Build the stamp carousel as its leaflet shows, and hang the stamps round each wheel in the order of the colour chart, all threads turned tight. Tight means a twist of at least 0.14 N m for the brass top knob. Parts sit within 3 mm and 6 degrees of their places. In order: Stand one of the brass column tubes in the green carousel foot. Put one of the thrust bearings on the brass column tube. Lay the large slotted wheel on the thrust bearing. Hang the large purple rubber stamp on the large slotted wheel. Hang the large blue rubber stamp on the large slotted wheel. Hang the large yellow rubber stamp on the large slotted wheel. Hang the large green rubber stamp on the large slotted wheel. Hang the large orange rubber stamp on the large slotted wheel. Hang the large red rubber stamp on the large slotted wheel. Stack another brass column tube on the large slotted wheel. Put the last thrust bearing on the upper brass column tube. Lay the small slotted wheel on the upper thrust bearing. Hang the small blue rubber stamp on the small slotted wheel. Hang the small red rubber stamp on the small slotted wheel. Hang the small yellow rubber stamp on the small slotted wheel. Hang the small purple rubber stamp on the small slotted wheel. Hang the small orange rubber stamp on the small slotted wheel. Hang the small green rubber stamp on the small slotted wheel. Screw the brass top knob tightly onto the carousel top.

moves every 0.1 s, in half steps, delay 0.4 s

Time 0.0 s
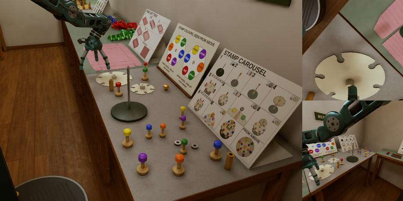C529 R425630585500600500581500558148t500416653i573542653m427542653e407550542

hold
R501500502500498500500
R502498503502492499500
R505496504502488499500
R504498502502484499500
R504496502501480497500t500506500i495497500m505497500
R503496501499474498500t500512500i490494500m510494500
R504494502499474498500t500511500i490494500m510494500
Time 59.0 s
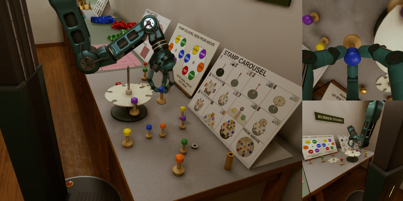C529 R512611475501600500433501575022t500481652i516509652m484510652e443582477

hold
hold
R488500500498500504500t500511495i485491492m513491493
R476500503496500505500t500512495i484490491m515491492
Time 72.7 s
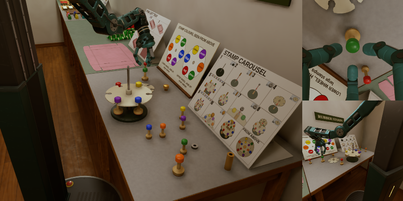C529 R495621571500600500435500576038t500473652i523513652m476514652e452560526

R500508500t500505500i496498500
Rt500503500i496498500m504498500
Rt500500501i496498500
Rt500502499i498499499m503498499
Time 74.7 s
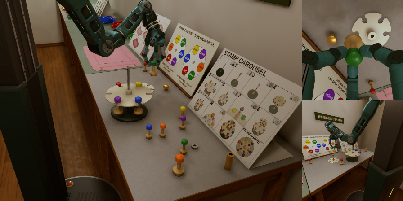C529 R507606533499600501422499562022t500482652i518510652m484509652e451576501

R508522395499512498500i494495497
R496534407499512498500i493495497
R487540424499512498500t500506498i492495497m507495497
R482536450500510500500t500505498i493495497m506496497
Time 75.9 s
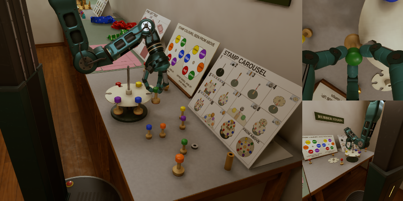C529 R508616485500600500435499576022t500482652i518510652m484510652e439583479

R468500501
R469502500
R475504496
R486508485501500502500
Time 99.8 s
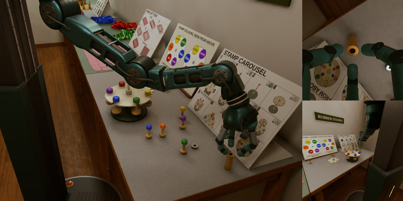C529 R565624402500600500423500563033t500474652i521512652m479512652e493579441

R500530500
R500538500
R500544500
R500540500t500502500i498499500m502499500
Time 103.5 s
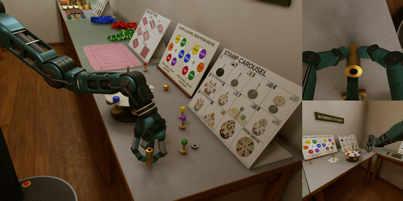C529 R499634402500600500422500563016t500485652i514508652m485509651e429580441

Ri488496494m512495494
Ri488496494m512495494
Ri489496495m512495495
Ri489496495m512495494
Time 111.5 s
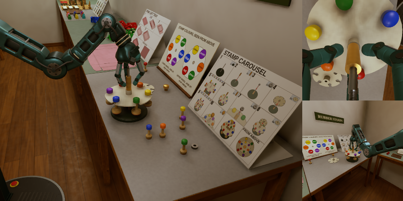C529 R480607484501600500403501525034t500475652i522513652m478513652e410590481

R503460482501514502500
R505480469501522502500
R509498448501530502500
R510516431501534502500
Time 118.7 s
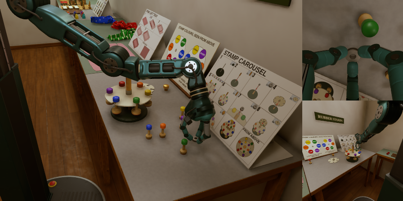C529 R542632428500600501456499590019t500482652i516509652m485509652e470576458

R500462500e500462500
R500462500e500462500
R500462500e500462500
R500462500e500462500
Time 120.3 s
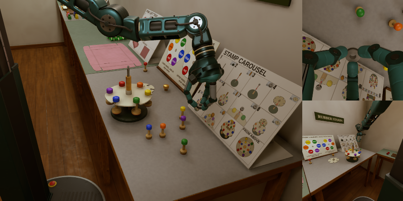C529 R542600428500600501456499590019t500482652i516509652m485509652e470542458

R483494515500492500500
R463488531500484500500
R444484550500478500500
R431480560500472500500
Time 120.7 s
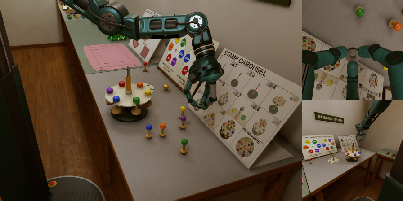C529 R542599428499600501456499590019t500482652i516509652m485509652e470541458

R424478568500468500500
R423478569501466502500
R421478570501466502500
R421478570501466502500
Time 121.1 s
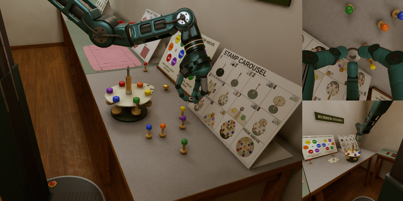C529 R534597435500600500445500584019t500482652i516509652m485509652e463552461

R422478572501464502500
R424478571501466502500
R422478572501466502500
R422478572501466502500
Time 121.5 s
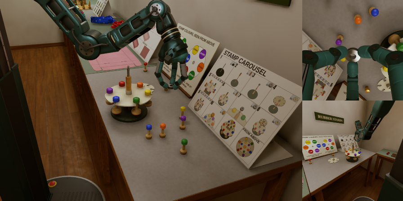C529 R519593448500600500429500570019t500482652i516509652m485509652e449565468

R421478570501466502500
R424480568501466502500
R430480563501468502500
R440482556501472502500
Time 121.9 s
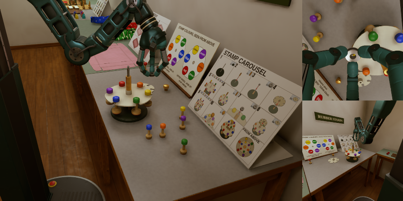C529 R500587465500600500412500547019t500482652i516509652m485509652e437572473

R456486543501478502500
R469492530502486503500
R486496515501492502500
hold
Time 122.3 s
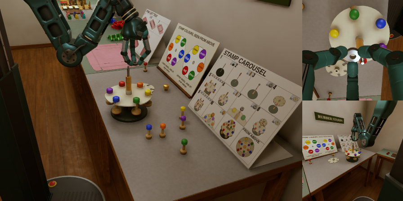C529 R485583479500600500403501525019t500482652i516509652m485509652e427576477

hold
hold
R500508500
R501518502499500498500
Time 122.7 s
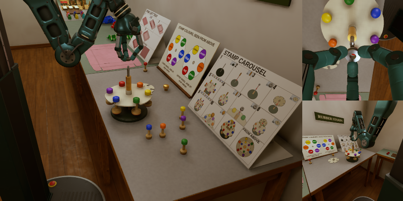C529 R479581485500600500401500515019t500482652i516509652m485509652e424577479

R500522500
R500518500
R500514500
R500512500
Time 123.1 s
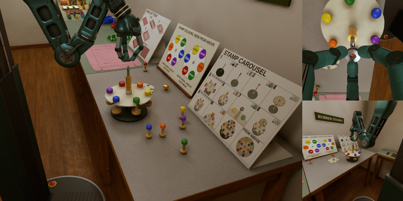C529 R479583485500600500401500516019t500482652i516509652m485509652e424577479

R500512500
R500514500
R500514500
R500514500
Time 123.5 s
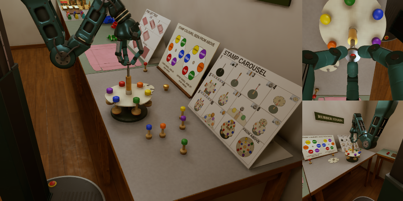C529 R479586485500600499401500515019t500482652i516509652m485509652e420578478

R500514500
R500514500
hold
hold
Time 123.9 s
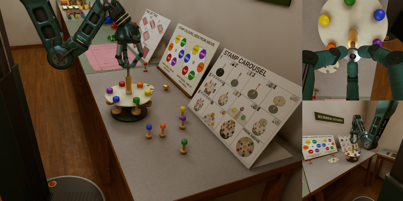C529 R479589485500600499401500515019t500482652i516509652m485509652e417579478

Rt500502499i498497499m502499500
Ri498497499
R500502500i497497499m502498499
R500516500i497497498
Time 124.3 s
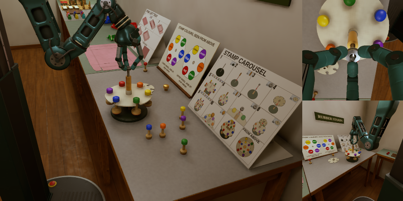C529 R479591485500600499401500515019t500482652i516509652m485509652e415579477

R500532500
R500534500
R500528500i497497499
R500514500
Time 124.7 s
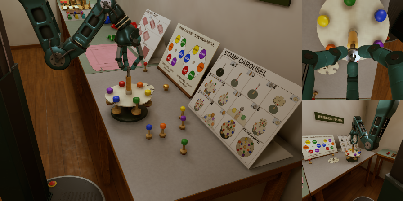C529 R479592485500600499401500515020t500482651i516509652m484509652e415579477

hold
R500500500i497497498m503498498
Ri497497498
Ri497498499m502498499
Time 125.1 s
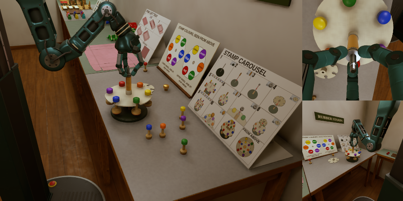C529 R479598485500600499401500515020t500482651i516509652m484509652e411580476

Rt500501500i499499500m501499500
Rt500499500i501500500m499500500
Rt500498500i501501500m499501500
Rt500498500i502501500m498501500
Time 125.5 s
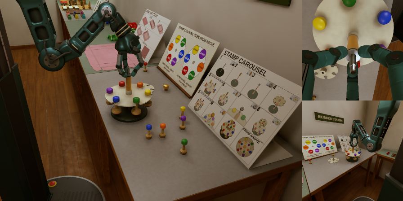C529 R479599485500600499401500515020t500482652i516509652m485509652e410580476

Rt500497500i502501500m498501500
Rt500494500i505503500m494503500
hold
Ri504502500
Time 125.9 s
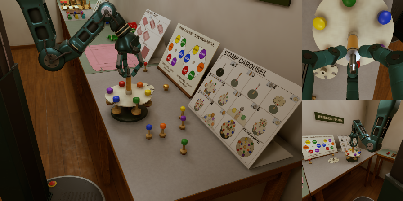C529 R479599485500600499401500515023t500480652i517510652m483510652e410580476

hold
R500496500t500499500
R500476500
R500454500
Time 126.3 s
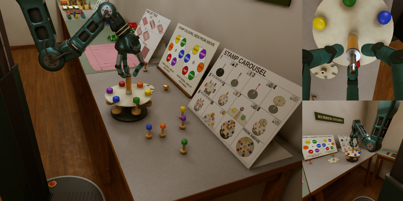C529 R479599485500600499401500515034t500475652i522513652m478512652e410580476

R501442502500502500500
R501444506500504500500
R501460521500508500500
R502484538499514503500t500499500m499501500
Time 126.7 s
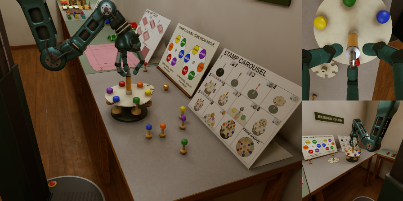C529 R479595485500600499401501516036t500474652i523513652m477513652e411580476

R507512559499518503500
R512538574501520502500
R516556581501518502500
R517566583500518500500
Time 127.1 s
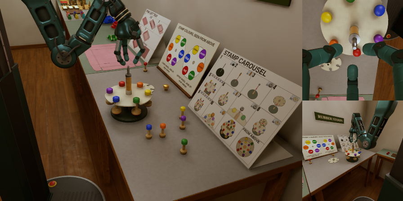C529 R479585488501600500402501520036t500474652i523513652m477513652e420578479

R519570579502516499500
R519572579502516499500
R521574578502516499500
R521574578502514499500
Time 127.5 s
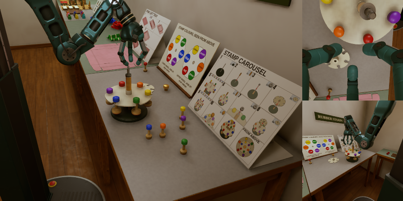C529 R482594503499600499406499533038t500473652i523513652m476514652e421577485

R521574578502514499500
R520574577502514499500
R517568571502514499500
R515560561502512499500
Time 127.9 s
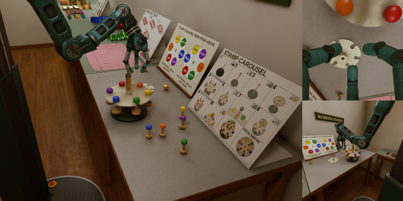C529 R486610520499600500410499544038t500473652i523513652m476514652e422576490

R510546545502508499500
R507530531500506500500
R504514514
R502504503
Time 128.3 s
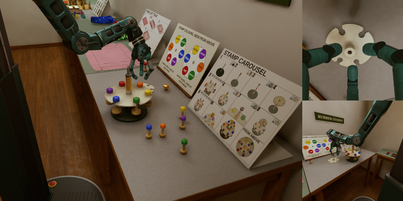C529 R491625536499600500415499553038t500473652i523513652m476514652e427572499

hold
hold
R499512498
R500526500
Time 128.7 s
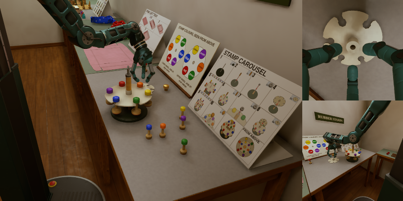C529 R492631542499600500417499556038t500473652i523513652m476514652e431568505

R500536500
R500536500t500501500i498499500m502499500
R500528500t500507500i493496500m506496500
R500516500t500506501i496498500m504498500
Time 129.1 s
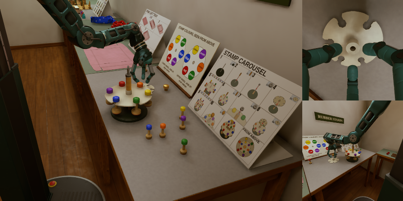C529 R492633542499600500417499556038t500473652i523513652m476514652e431568505

Rt500503499i495497498m505497498
R500502500t500500501i499499500m501499500
R500502500t500504501i497498501m503498501
Rt500503501i502501501
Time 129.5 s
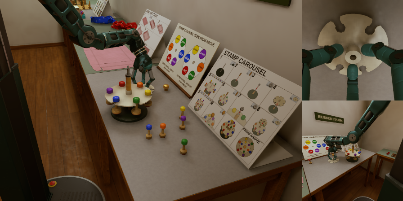C529 R492639542499600500417499556030t500477652i520511652m480512652e432567506

Rt500504500m503498501
Rt500503498i495497498m503498498
R499496498t500505498i492495497m505497497
R498474497500498500500
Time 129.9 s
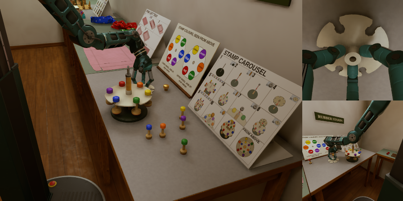C529 R492640542499600500417499556024t500480653i517510653m482510652e432567506

R499448491500494500500t500505497i493496497m507496496
R497426476500486500500t500506497i492495496m508495495
R495410461500482500500t500507497i491495496m509494495
R495402449500480500500t500508497i489494495m510494495
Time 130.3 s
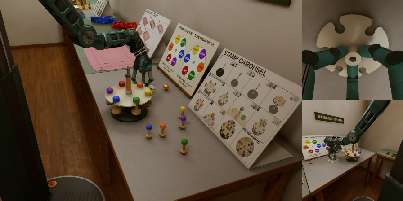C529 R492639542499600500417499556021t500482652i516509652m483510652e432567506

R496402442500480500500t500509496i488493494m511493494
R495406438500480500500m512492494
R494408436500480500500
R492410432500480500500i488493494m512492494
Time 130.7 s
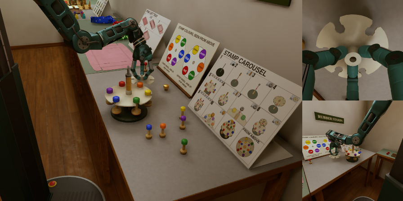C529 R491622536499600500412499547020t500482652i516509652m484509652e428571501

R493412430498480501500m512492494
R491416426498480501500
R488422421500482500500
R482438415500484500500
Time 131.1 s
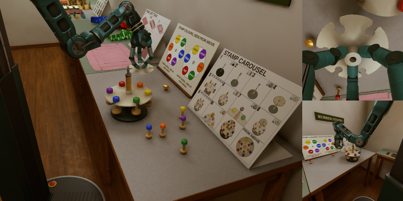C529 R490603522500600501406500534020t500483652i516509652m484509652e426574494

R478456413499486498500
R472478414499490498500i487493493m512492493
R468494419i487493493m512492493
R472502437498500501500i487493493m512492493
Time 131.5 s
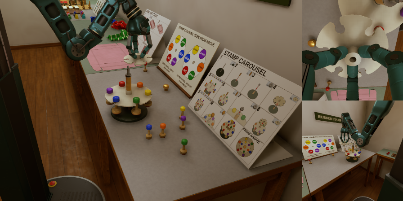C529 R487585506500600501402500520020t500483652i516509652m484509652e428574489

R479504461498504504500m511492494
R489504481i487493493m511492494
Ri487493493m511492494
Ri487493493m511491494
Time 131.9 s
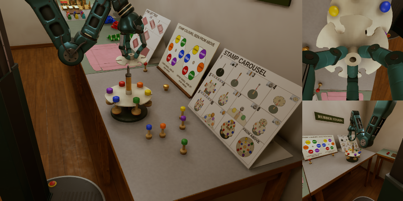C529 R481581488501600501401501514020t500482652i516509652m484509652e426576481

Ri487493493m511491494
R500500500i487493493m511491494
R500506500498498501500i487493493m511491493
R500512500496496500500i487493493m511491493
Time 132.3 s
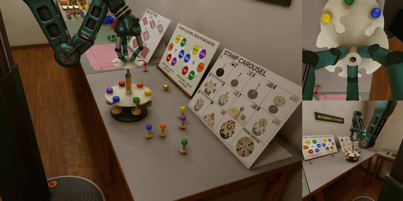C529 R479582485499600500401499516020t500482652i516509652m484509652e424577479

R501514502i487493493m511491493
R501512502i487493493m511491494
R500510500i487493493m511491494
R499512498i487493493m511491494
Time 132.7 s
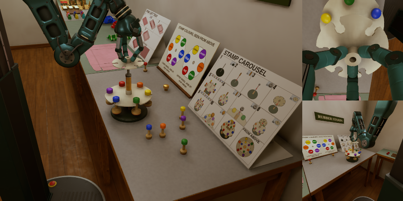C529 R479583485499600499401499515020t500482652i516509652m484509652e423577479

R499514498t499508496i487494493m511491494
R500514500t499508496i487494493m511490494
R500512500t499508496i487494493m511490493
R500512500t499508496i487494493m511490493
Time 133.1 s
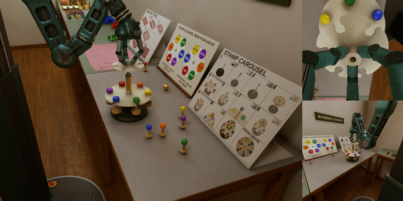C529 R479586485499600498401499514020t500482652i516509652m484509652e421578479

R500508500t499508496i487494493m511490493
Ri488494494m511490494
Ri488494494m511490494
Ri488494494m511490494
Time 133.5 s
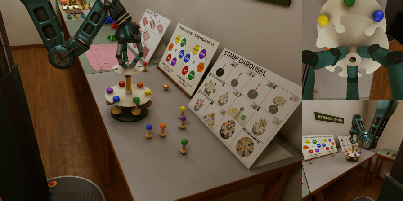C529 R479589485499600498401499514020t500482652i515509652m484509652e418579478

R500500500t499508496m511490493
R500510500t499508496m511490493
R500520500t499508496m511490493
R500522500t499508497i488494494m511490494
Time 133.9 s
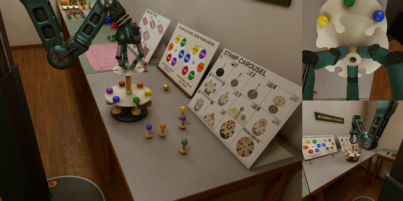C529 R479590485499600498401499514020t500482651i516509652m484509652e417579478

R500518500t499508497i488494494m511490494
R500510500t499508497i488494494m511490494
Rt499509496i488494494m511489493
Rt499509496i488494494m511489493
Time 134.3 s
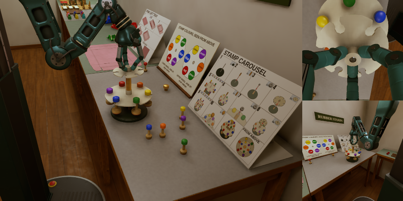C529 R479593485499600498401499514020t500482651i516509652m484509652e416579477

Rt499509496i488494494m511489493
R498500501t499506497i491496496m509492495
Rt500502499i497498499m503497499
R500500500t500499500i501500500m499500500
Rt500499500m499501500
Rt500498500i501501500m498501500
Rt500498500i502501500m498501500
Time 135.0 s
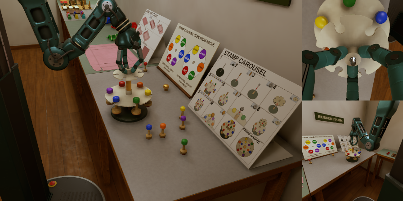C529 R479594485499600498401500514020t500482652i516509652m484509652e414580477

Rt500494500i505503500m495503500
Rt500493500i506503500m495503500
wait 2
R500496500
R500478500
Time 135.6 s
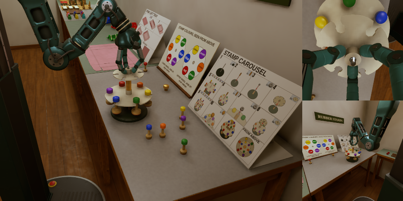C529 R479594485499600498401499514028t500478652i519511652m480511652e414580477

R500460500
R504454495500504500500
R509460488501510502500t500502500i498499500m502499500
R518476471503516501500t500501500
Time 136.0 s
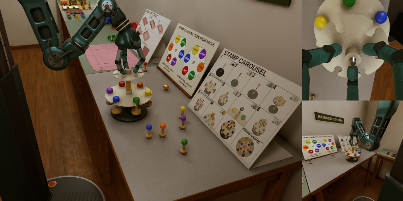C529 R479594485499600498401499514038t500473652i523513652m477514652e414580477

R526492454504518500500t500505499i493496498m507496498
R535514437502518499500t500500501i500500501m500500501
R539532425502518499500t500503499i496498498m504498498
R539548421502516499500t500500501i501501501m499501501
